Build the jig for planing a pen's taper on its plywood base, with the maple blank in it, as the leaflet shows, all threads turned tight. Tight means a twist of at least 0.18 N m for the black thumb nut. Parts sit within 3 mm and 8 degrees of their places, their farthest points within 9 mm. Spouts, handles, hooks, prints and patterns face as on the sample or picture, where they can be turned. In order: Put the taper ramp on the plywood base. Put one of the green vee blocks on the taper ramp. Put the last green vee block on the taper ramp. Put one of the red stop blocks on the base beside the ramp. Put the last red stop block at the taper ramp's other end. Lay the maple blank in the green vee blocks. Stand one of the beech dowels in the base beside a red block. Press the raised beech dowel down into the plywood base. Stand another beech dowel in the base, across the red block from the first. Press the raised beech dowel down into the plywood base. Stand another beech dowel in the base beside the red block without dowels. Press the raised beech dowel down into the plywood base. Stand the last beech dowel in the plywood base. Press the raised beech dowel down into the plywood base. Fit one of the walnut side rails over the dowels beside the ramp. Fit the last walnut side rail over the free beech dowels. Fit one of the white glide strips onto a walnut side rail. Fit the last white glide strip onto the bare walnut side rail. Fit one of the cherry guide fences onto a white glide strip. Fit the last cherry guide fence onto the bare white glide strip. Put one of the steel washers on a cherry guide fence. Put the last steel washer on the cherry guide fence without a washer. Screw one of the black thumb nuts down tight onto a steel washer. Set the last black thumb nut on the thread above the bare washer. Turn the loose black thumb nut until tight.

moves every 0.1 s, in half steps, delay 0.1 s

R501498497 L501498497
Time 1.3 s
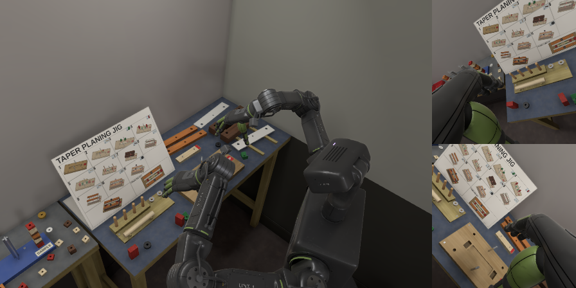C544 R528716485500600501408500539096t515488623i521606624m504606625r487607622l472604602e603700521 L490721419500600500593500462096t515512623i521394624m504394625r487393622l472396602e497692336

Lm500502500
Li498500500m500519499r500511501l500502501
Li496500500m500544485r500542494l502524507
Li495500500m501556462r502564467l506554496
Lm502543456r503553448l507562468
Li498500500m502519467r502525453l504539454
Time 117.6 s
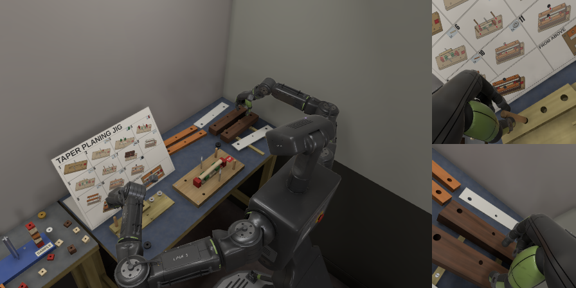C544 R552770596501600501425500566027t515518624i515576625m507543574r490540566l479539560e633723536 L430776446500600499575500434002t515466624i516444625m506456570r490460561l479460555e460726354

L554476550500512500500m500500497r500500497l500500498e487490539
L569488563500514500500
L572496566500516500500m500500497r500499497l500499498
L573498567502518499500
L572498566502516499500
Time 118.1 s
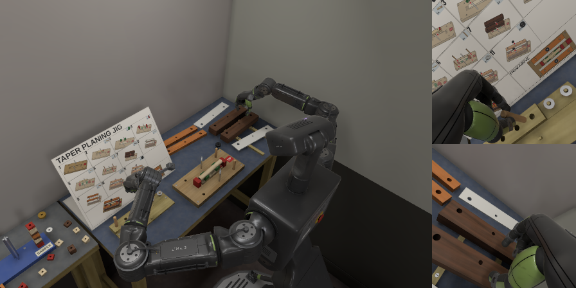C544 R552770596501600501425500566027t515518624i515576625m507543574r490540566l479539560e633723536 L445773461499600499567500425002t515466624i516444625m506456566r490460558l479460553e457726364

L572498564500516500500m500500497r500499499l500499499
L572498566500516500500e498500576
L572500566500516500500e501500574
L572502564500516500500m500499499r499499499e506504574
L570506565502516499500e510502579
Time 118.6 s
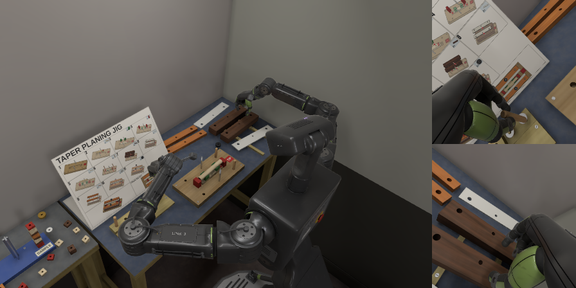C544 R552770596500600501425499566027t515518624i515576625m507543574r490540566l479539560e633723536 L465773480499600499554500416002t515466624i516444625m506456563r490459557l478459551e456727384

L569508563502516499500e515504579
L567506559502514499500
L561508555502512499500
L545514539500510500500
L525514521500506500500
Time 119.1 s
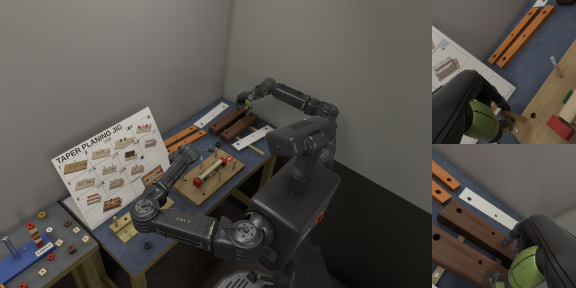C544 R552770596500600501425500566027t515518624i515576625m507543574r490540566l479539560e633724536 L484777498500600499542499409002t515466624i516444625m506455562r490458556l478458551e461729406

L512508508
hold
hold
hold
L499498498
L499502498498502501500
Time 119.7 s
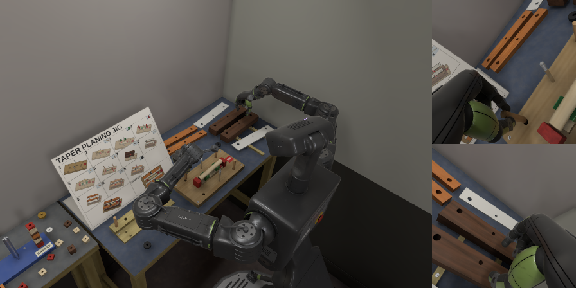C544 R552770596501600501425500566027t515518624i515576625m507543574r490540566l479539560e633724536 L485778500500600500541500409002t515466624i516444625m506455562r490458556l478458551e462730408

L498504496494502501500
L498504496496500500500
L499504498
L501506497
L501506497
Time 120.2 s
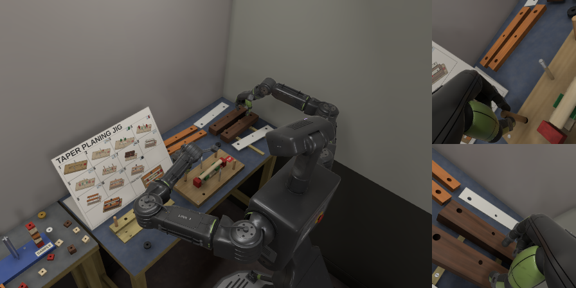C544 R552770596501600501425500566027t515518624i515576625m507543574r490540566l479539560e633724536 L485780500500600497541497409002t515466624i516444625m506455562r490458556l478458551e462730409

L499506498
L499504498
L500504496
L499498498
L499498498
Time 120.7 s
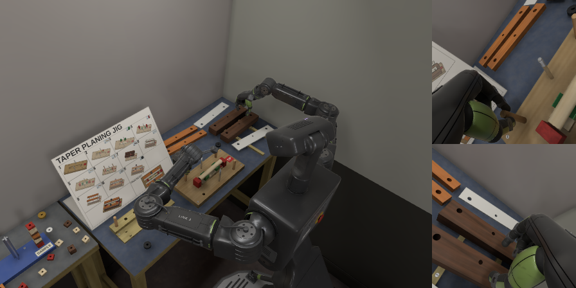C544 R552770596500600501425500566027t515518624i515576625m507543574r490540566l479539560e633724536 L485781500500600497541497409002t515466624i516444625m506455562r490458556l478458551e462731409

L500498496
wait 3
Lt502492497i501507498r500499500
Lt501496499i501503499
Lt500501500i500499500r500501500
Lt500503500i500498500r500501500
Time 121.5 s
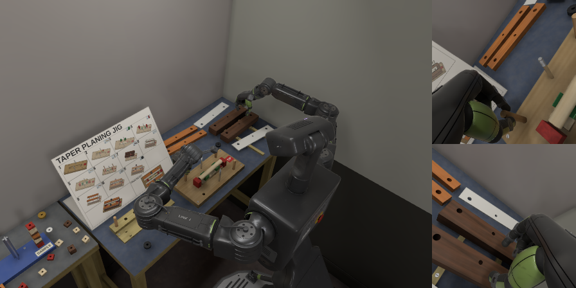C544 R552770596500600501425500566027t515518624i515576625m507543574r490540566l479539560e633724536 L485781500500600497541497409004t515467624i516443625m506455562r490458556l478458551e462731408

Lt500504500i499496500
Lt500510500i499489500m500501503r500501502l500501501
Lt500507500i499489500r500501504l501503503
Lt500504500i499492500m500501508l501502505
L501498497m500501504r500500506l500500504
Lm500502505l500500503
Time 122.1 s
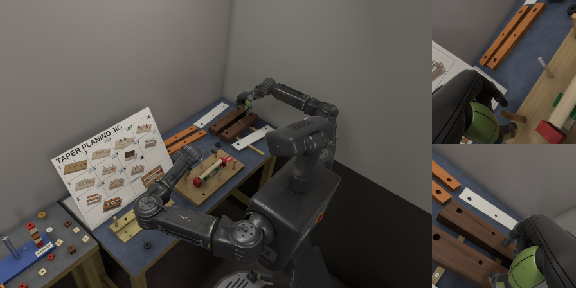C544 R552770596500600501425500566027t515518624i515576625m507543574r490540566l479539560e633724536 L485781500500600497541497409017t515475624i515431625m506456568r490460560l479461555e462731408

Lm500501504r500500504
Ll500500502
Lr500500502
Lm500499502l501500502
Ll501500501
hold
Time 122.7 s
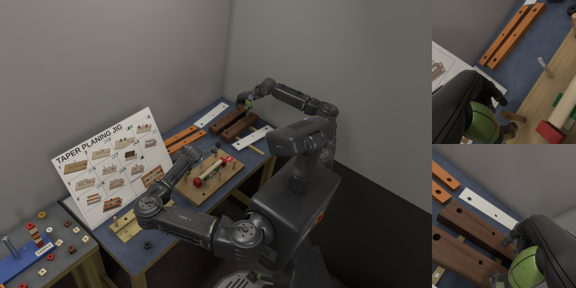C544 R552770596501600501425500566027t515518624i515576625m507543574r490540566l479539560e633724536 L485781500500600497541497409016t515475624i515431625m507457573r490460566l479461559e462731408

L507502492502500499500l500500501
L520510486504500500500
L520516486504500500500
L511516490503500501500
L503516496
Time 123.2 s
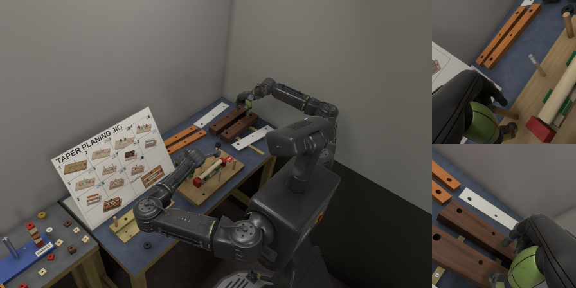C544 R552770596500600501425500566027t515518624i515576625m507543574r490540566l479539560e633724536 L488784498500600499541499409017t515475624i515431625m507457574r490460566l478461560e462733407

L499520498
L498526496
L498528496m499500503
L499534494m499499504
L498538492
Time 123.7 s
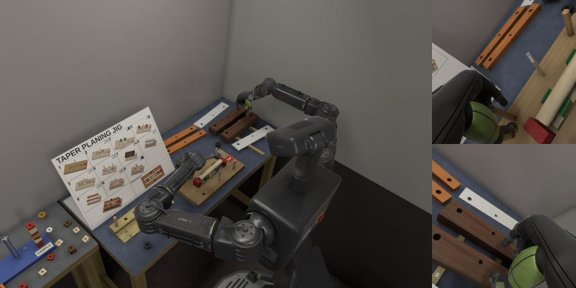C544 R552770596500600501425499566027t515518624i515576625m507543574r490540566l479539560e633724536 L488786499499600501540502409016t515475624i515431625m506457571r490460566l478461560e462735407

L498540492
L498542492m500499505
L500538491m500500507
hold
Lm500500509
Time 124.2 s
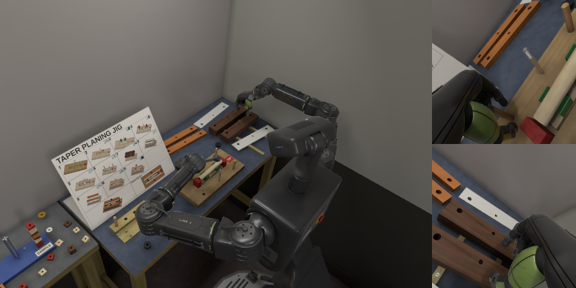C544 R552770596500600501425499566027t515518624i515576625m507543574r490540566l479539560e633724536 L488789499498600502540503409016t515475624i515431625m506457570r490460566l478461560e463737407

Lm500499509
Lt500502500i500499500
L502510490i500498500m499498509
L503472488m499498510e496478502
L503448492m499498508e495466503
L502440495m500500501e494464501
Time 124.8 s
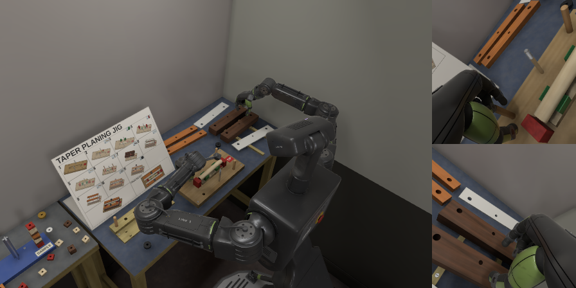C544 R552770596501600501425500566027t515518624i515576625m507543574r490540566l479539560e633724536 L488783498499600500541500409020t515477624i515429625m506455580r490460566l478461560e462733407

L488454479499496498500m500500497
L461464459500492500500m500500496
L440474442500490500500m500500496
L429484434500486500500
L424490432500486500500
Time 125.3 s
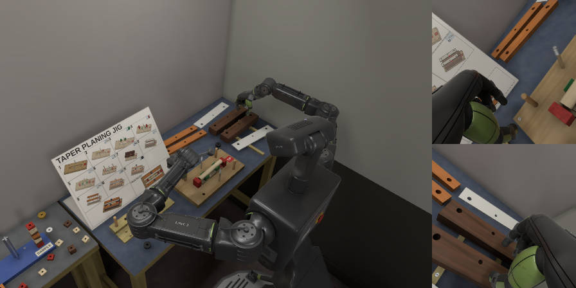C544 R552770596500600501425499566027t515518624i515576625m507543574r490540566l479539560e633724536 L476775487499600500548500412020t515477624i515429625m506455576r490460566l478461560e457729394

L425492429500486500500m500501499e489488424
L426494431500486500500
L426496431500486500500
L425498429500486500500
L425498429500486500500
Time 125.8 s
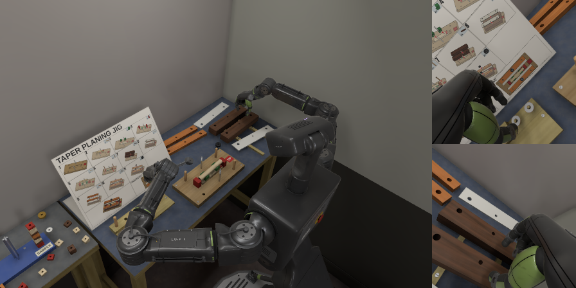C544 R552770596500600501425500566027t515518624i515576625m507543574r490540566l479539560e633724536 L455774468500600500559500419019t515477624i515429625m506456575r490460566l478461560e456727372

L425498429500486500500
L426498431500486500500e511492438
L426498431500484500500e512488441
L423498430500484500500
L426500431500486500500
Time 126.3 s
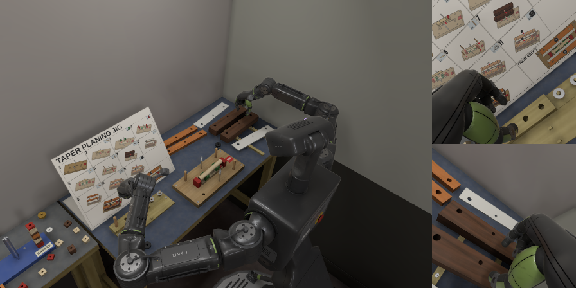C544 R552770596500600501425500566027t515518624i515576625m507543574r490540566l479539560e633723536 L435774449500600500570500429019t515477624i515429625m506456575r490460566l478461560e459725355

L432500435500488500500
L445502448500490500500
L464506466500492500500
L483506482
L495502494
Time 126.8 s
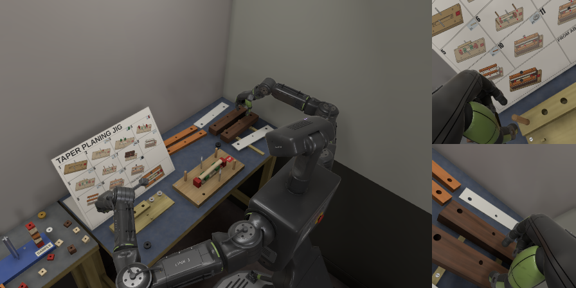C544 R552770596501600501425500566027t515518624i515576625m507543574r490540566l479539560e633723536 L422775437501600500576499435019t515477624i515429625m506456575r490460566l478461560e462726348

hold
hold
L502502499t500499500i500501500
L502518499t500496500i500505500
L502536499499500503500
L502542499t500496500i500505500
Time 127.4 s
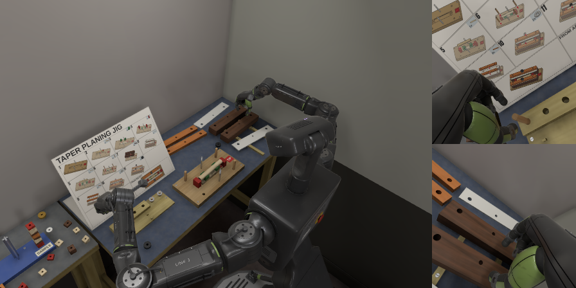C544 R552770596501600501425500566027t515518624i515576625m507543574r490540566l479539560e633723536 L422778437500600499576499435016t515475624i515431626m506456574r490460566l478461560e462727348

L502536499t500496500i500505500
L502522499i500505500
Lt500496500i500506500
Lt500496500i501506500
Li501506500
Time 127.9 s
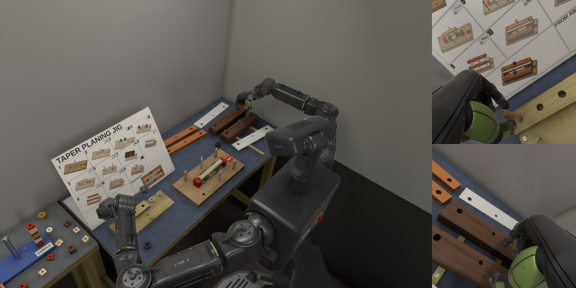C544 R552770596501600501425500566027t515518624i515576625m507543574r490540566l479539560e633723536 L422785437499600499576500435008t515470624i515438626m506456574r490460566l478461560e462729348

Lt500496500i501506500
L501498497t499496500i500506500
Lt500499500i500503499
Lt501495498i501507497m500500498r500500499l500500498
L501496497t501493497i501508496m500500497r500500497l501500497
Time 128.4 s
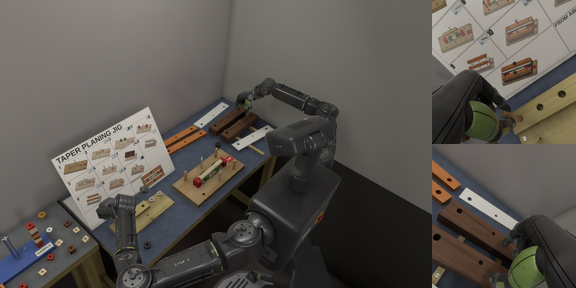C544 R552770596501600501425500566027t515518624i515576625m507543574r490540566l479539560e633723536 L422785437499600499576500435002t515467625i516444627m506456574r490460566l478461560e462729348

L501484497t501490497i501509497
L504470498m500500497r500500497l501499497
L516464506m500500497r500500497
L531466514m500500497l500500498e494486511
L557472527t501491498i502509497m500500497r500500497l500500498
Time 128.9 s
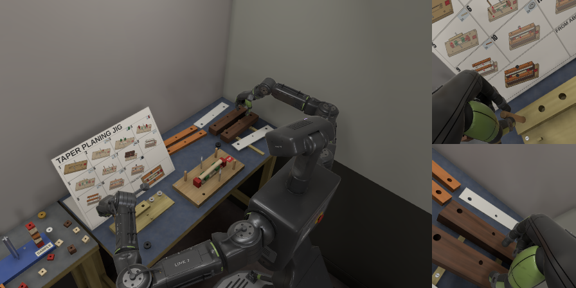C544 R552770596501600501425500566027t515518624i515576625m507543574r490540566l479539560e633723536 L423780438499600499576500435001t515466624i516445626m506456570r490460562l479460556e462727348

L578478539i502510497m500500497l500500498
L586482544m500500497r500499497l500499498
L588484543
L588488543m500500497r500499498l500499498
L591492544e485500562
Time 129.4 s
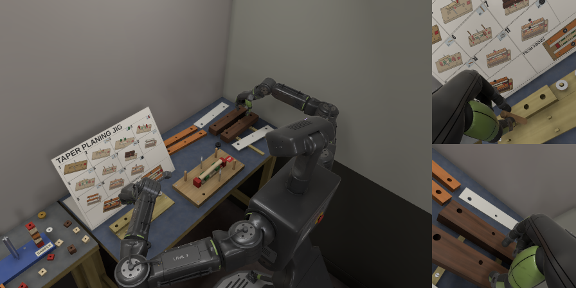C544 R552770596501600501425500566027t515518624i515576625m507543574r490540566l479539560e633724536 L443774449499600499576500435001t515466624i517445626m506456566r490459558l478459553e459727355

L589496545e486498568
L589496545m500499498r500499499l500499499e488504574
L589498545e492506583
L591500544e497508589
L590500542t502491497r499499499e504510595
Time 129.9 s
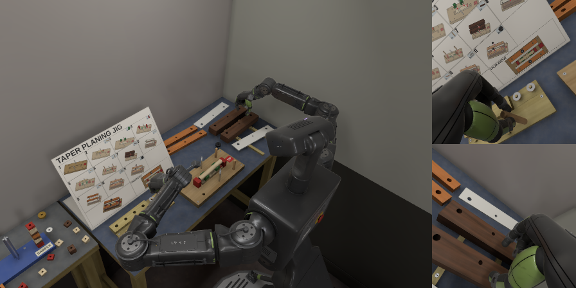C544 R552770596501600501425500566027t515518624i515576625m507543574r490540566l479539560e633723536 L470773463499600500576501435002t515466624i517445626m506455563r490458556l478458551e456728380

L590504542e511510599
L588508543e519510602
L588506543e524510599
L585506540e530508594
L576510535
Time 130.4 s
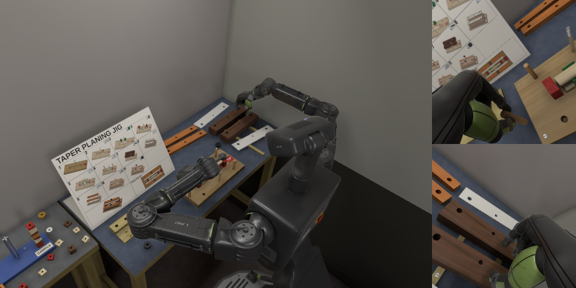C544 R552770596501600501425500566027t515518624i515576625m507543574r490540566l479539560e633724536 L493775475499600500576501435002t515466624i517445626m506455563r490457556l478458551e460730402

L557512527
L534514515
L515508504
hold
hold
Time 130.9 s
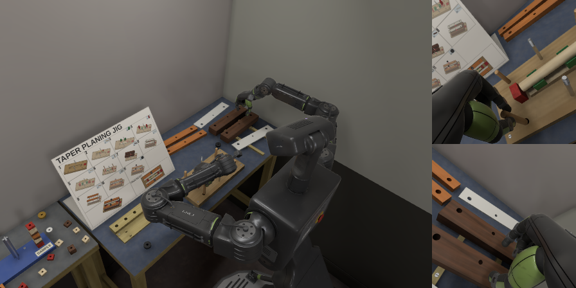C544 R552770596501600501425500566027t515518624i515576625m507543574r490540566l479539560e633723536 L506778482499600500576500435002t515466624i517445626m506455563r490457556l478458551e466733416

hold
hold
L499502498503500501500
L497504499504500503500
L497506499
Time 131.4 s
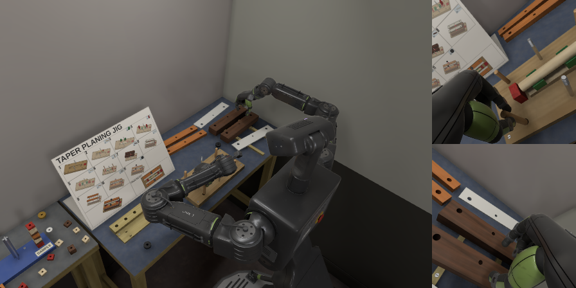C544 R552770596500600501425500566027t515518624i515576625m507543574r490540566l479539560e633723536 L506779482498600501576502435002t515466624i517445626m506455563r490457556l478458551e466733416

L499508498
L501510497
L501508497
L501504497
L500498496
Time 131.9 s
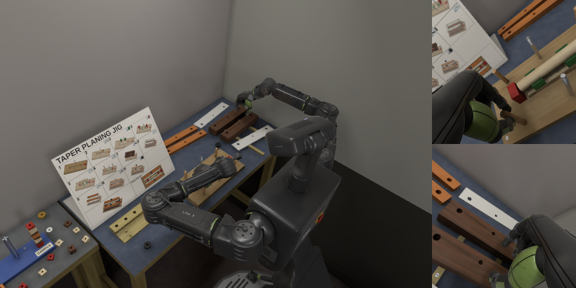C544 R552770596500600501425500566027t515518624i515576625m507543574r490540566l479539560e633723536 L506781482498600501576503435002t515466624i517445626m506455563r490457556l478458551e466735416

hold
hold
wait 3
Lt501495499i500506498
Lt500499500i500501500
Lt500502500i500498500
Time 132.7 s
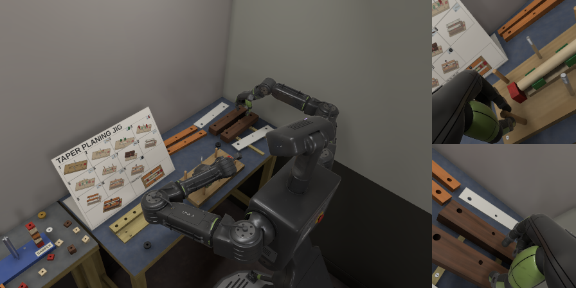C544 R552770596500600501425500566027t515518624i515576625m507543574r490540566l479539560e633723536 L506781482498600501576502435002t515467624i516445626m506455563r490457556l478458551e466734416

Lt500504500i500496500
Lt500508500i499489499m500500502r500501501l500501501
Lt500511500i499485499r501503503l501502504
Lt500505500i499490499m500501507r500502506l500501503
Lt500501500i499496500m500503506l501502505
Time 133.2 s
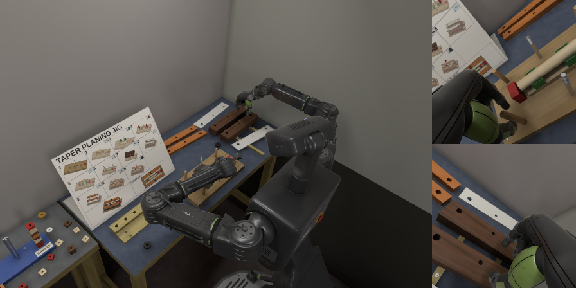C544 R552770596501600501425500566027t515518624i515576625m507543574r490540566l479539560e633723536 L506781482498600501576502435018t515476624i516432625m506455564r490460558l478459553e466735416

Lm500501508r500500503l500500503
Lm500501504r500500502l500500503
Lr500500502l500500502
Lm500499502r500500502
Lm500499502r500500502
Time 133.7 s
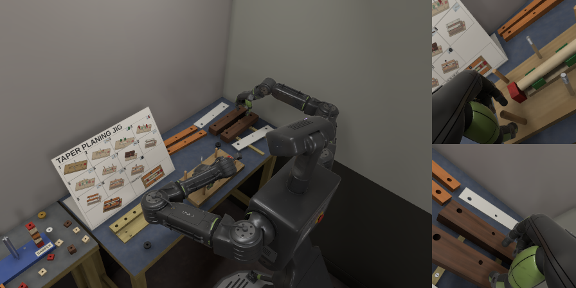C544 R552770596501600501425500566027t515518624i515576625m507543574r490540566l479539560e633723536 L506781482498600501576502435017t515475624i515431626m506457572r490460563l478460558e466735416

Lr500500502l501500501
Lr500500502
L505500497
L518508496499500498500l500501501
L524514495498500496500
L514516498
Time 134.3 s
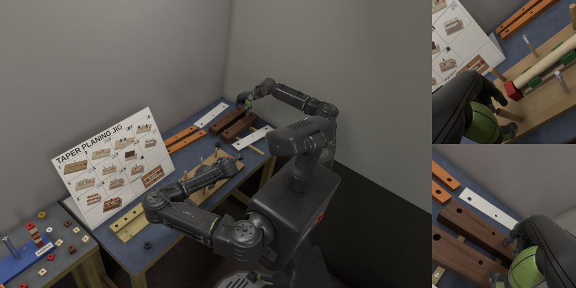C544 R552770596501600501425500566027t515518624i515576625m507543574r490540566l479539560e633723536 L509783482499600500576501435017t515475624i515431626m506457574r490460566l479461559e467736418

L504518498
L499518498
L498522496
L498526496m500500503
L497530495m500499504
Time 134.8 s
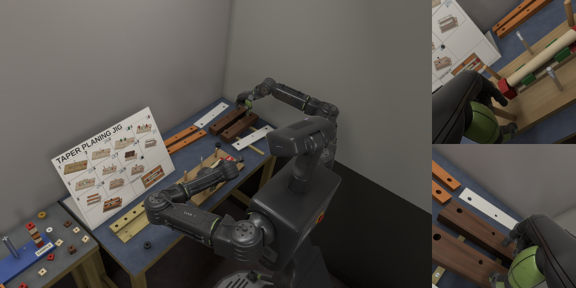C544 R552770596500600501425499566027t515518624i515576625m507543574r490540566l479539560e633723536 L509786482499600501576502435017t515475624i515431626m506457570r490460566l478461560e468738418

L499534494m500499504
L498538492m500500506
L498540492m499500507
L500536491
L502532490m499500508
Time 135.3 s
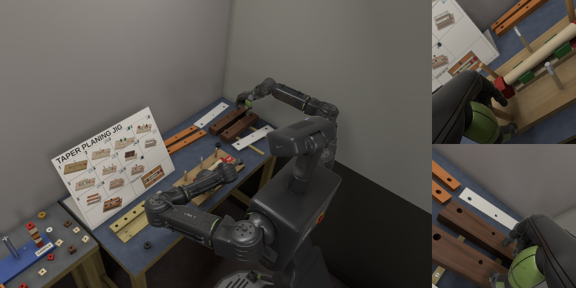C544 R552770596500600501425499566027t515518624i515576625m507543574r490540566l479539560e633724536 L508789483498600502576503435017t515475624i515431626m506457569r490460566l478461560e468740417

Lm500500509
Lm500500510
hold
Ri500501500m500500501 Lm499499511
Rt500495501i501507501m499500508
Rt500485502i504515502m498508528 Lm499498511
Rt500476500i505523500m498533546 Lm500498512
Rt500476498i506521498m500557542
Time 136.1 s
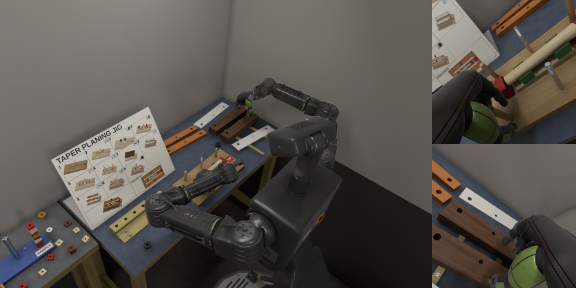C544 R552770596500600501425499566036t515512625i516583627m506543584r490540566l479539560e633724536 L508789483497600502576503435016t515475624i515431626m506458569r490460566l478461560e468740417

Rt500484497i506515497m501550523 Lm500497513
Rt500492498m502535505 Lm499497513
Lm499497514
Lm499496514
Lm499496514
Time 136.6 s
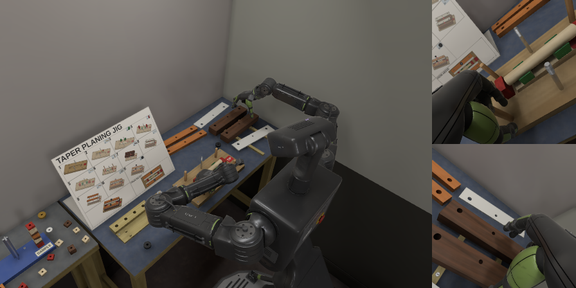C544 R552770596500600501425499566096t515488623i524606624m506605625r490540566l479539560e633724536 L508789483497600502576504435016t515475624i515431626m506458572r490460566l478461560e468740417

R497504499t500509501i500487501m500490500 L500520491
R496518500t500511501i500486501m500488500 L503486492m499495513e496486502
R496532502499498498500t500508501i500491501m500488500 L504456494e496472506
R499542498t500505500i500496500m500495500 L501442497m500496508e496470506
R502542495m500499500 L490444489501504497500m500501496e489470490
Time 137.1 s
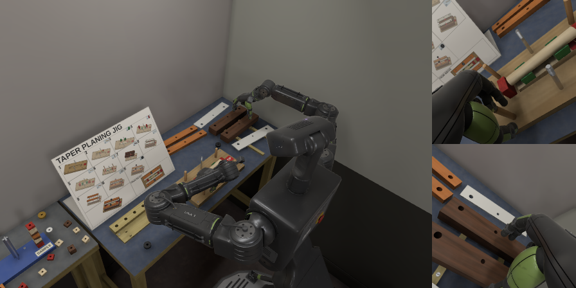C544 R552775596501600501425500566081t515498624i524593626m506593625r490540566l479539560e632725536 L509783482499600500576501435019t515475624i515431626m506453585r490460566l478461560e468735418

R504536494t500507501i500496500m500499500r500500499l500500499 L463448473502512499500m500503492
R502522495t500502500i500501500r499500500l501500500 L435452460500518500500m500503491
Rt500507500i500498500m500496500r500500499l500500499 L418462452500524500500
Rt500499500i500500499m500499500r500500501l500500501 L412474448500526500500m500501498
R499498498t500499500i500501500 L409484447500526500500m500501498e474484369
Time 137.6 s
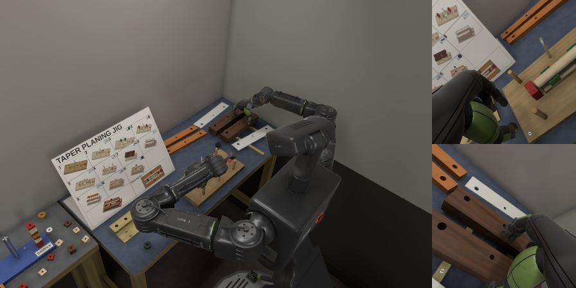C544 R552782596501600501424500566071t515504625i524590626m506591625r490540566l479539559e632727536 L494771473500600500565501424017t515475624i515432625m506456578r490460566l478461560e457728394

Ri500502500 L408490448500526500500m500501498e487488367
L408496448500528500500m500500498e500490377
L409500447500528500500m500500498
L413498450500526500500
L422496457500522500500
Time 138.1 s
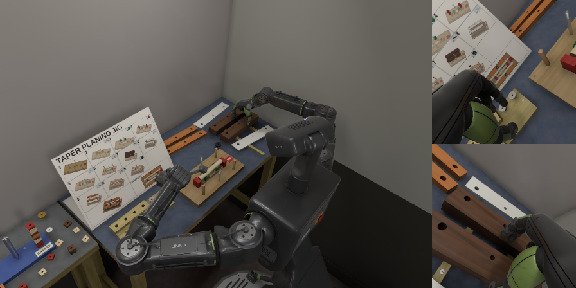C544 R552783596501600501424500566074t515502625i524592625m506591625r490540567l478539560e632727536 L471769461500600500546500411017t515475624i515432625m506456575r490460566l478461560e457726366

L442500465500516500500
L462500476501510502500
L483498488501506502500
hold
hold
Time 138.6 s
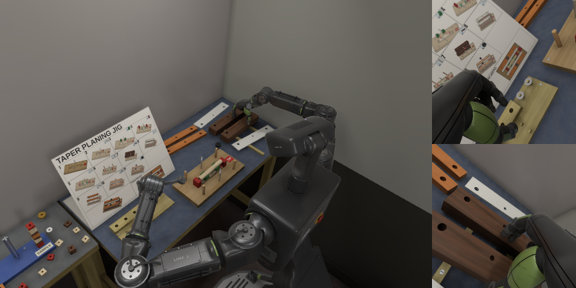C544 R552783596501600501424500566074t515502625i524592625m506591625r490540567l478539560e632727536 L457769453500600500533500405017t515475624i515432625m506456575r490460566l478461560e460725353

hold
hold
R501516497t500504500i500495500m500495500
R503534496
R503540496i500495500m500495500
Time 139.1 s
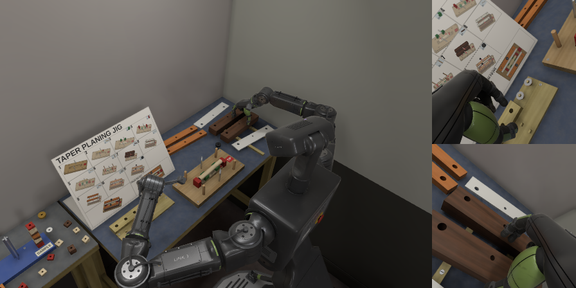C544 R552786596501600501424500566071t515504625i524589625m506589625r490540567l478539560e632728536 L457769453500600500533500406017t515475624i515432625m506456575r490460566l478461560e460726353

R501536497t500504500i500495500m501495500
R501520497i500495500m501495500
R501504497t500503500i500495500m500495500 L499498498
Rt500504500i500495500m500495500
Ri500495500m500495500
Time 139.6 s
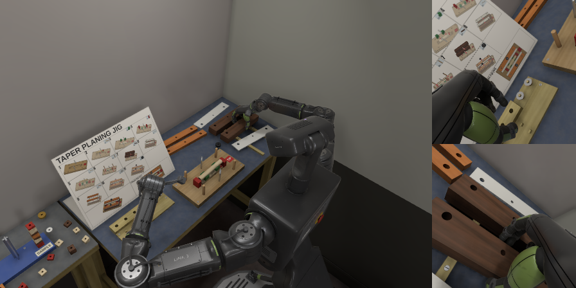C544 R552792596501600501424500565058t515509625i524582625m506581625r490540567l478539560e632730536 L457769453500600500533500406017t515475624i515432625m506456575r490460566l478461560e460726354

Rt500504500i500495500m500495500
Rt500504500i500495500m500499500
Rt500504500i500501500m500501500
Rt500506499i500497499m500497499r500500499l501500499
Rt501519497i499491498m500490497r500500497l501500498
Rt502531493i499483497m499483495l501500497
R499494498t502533492i498482497m499483495r500500497
R497480493t503534491i498481496m499482495r500500497l501500497
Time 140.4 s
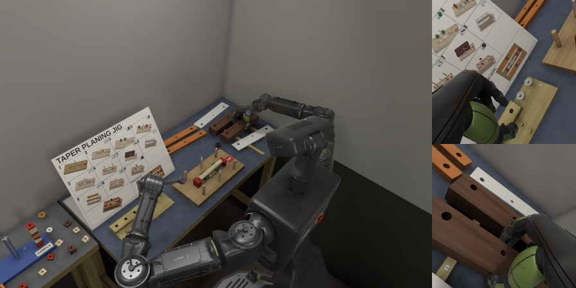C544 R552792596501600501424500565048t515514624i524577625m507577625r490540564l479539558e632730536 L457769453500600500533500406017t515475624i515432625m506456575r490460566l478461560e460725354

R492462484r500500497
R479444464501500502500t503535491i499482496r500500497l501500498
R467432443r500500497l500500498
R459426431
R457428427r500501497l500500498
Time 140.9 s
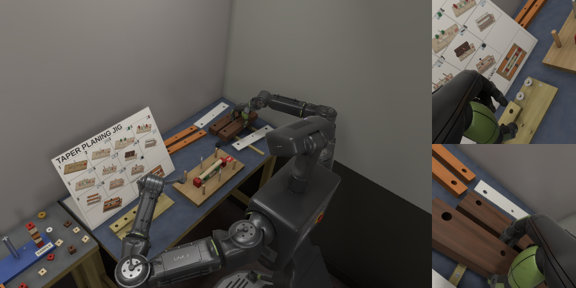C544 R547780587500600501425500566047t515514625i524576625m506576625r490540560l479539554e633726536 L457769453500600500533500406017t515475624i515432625m506456575r490460566l478461560e460725353

R454436424e484480508
R449444420
R448460412r499501498l500501499 L501498497
R446476408
R444488409
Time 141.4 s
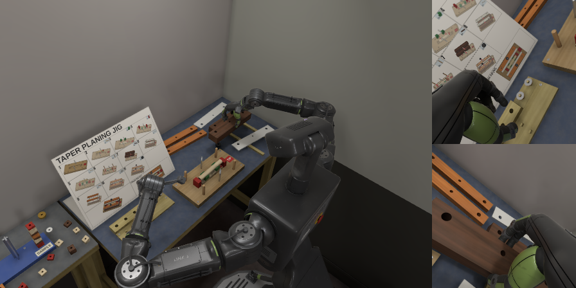C544 R533767565500600501425499566047t515514625i524576625m506576625r490541557l479540552e627723538 L457769453500600500533500406017t515475624i515432625m506456575r490460566l478461560e460726354

R444494407
R444496407r500502499l500501499
R444496407
R446496408e420498504
R446494408e417494501
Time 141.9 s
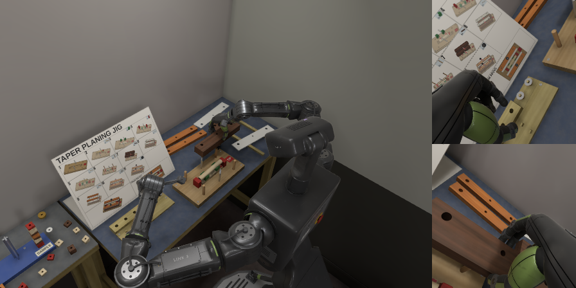C544 R517766540500600501425499566047t515514625i524576625m506576625r490543556l478541551e609724540 L457769453500600500533500406017t515475624i515432625m506456575r490460566l478461560e460725354

R448494412e417496497 Le499494498
R453498418e416502490
R465498439e439502491
R480508461e462504494
R492504484
